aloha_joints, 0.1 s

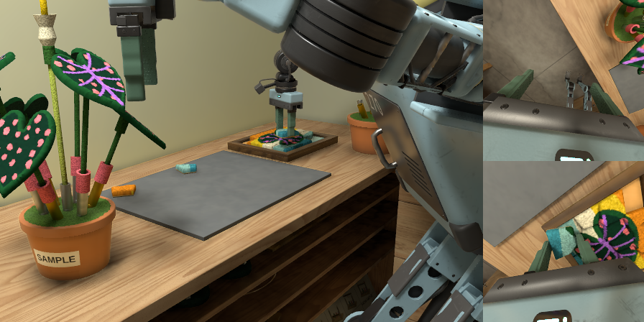R joints 76 118 -83 118 -87 55 -27, 225 -586 89, 1 0 -100, 47 -88 0, 49. L joints 129 48 -74 90 100 -115 45, 512 305 373, -1 -1 -100, 0 -100 1, 110. Torso joints 411. Base. Camera 412 973 470, -3 -96 -29, -100 4 -2
[2.259, 0.840, -1.299, 1.569, 1.748, -2.009, 0.792, 1.00, 1.323, 2.053, -1.445, 2.064, -1.522, 0.968, -0.477, 0.44, 0.411, 0.000, 0.000, 0.000]

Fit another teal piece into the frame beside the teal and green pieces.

[2.256, 0.841, -1.301, 1.570, 1.746, -2.007, 0.791, 1.00, 1.352, 2.104, -1.553, 1.945, -1.441, 0.916, -0.809, 0.42, 0.411, 0.000, 0.000, 0.000]
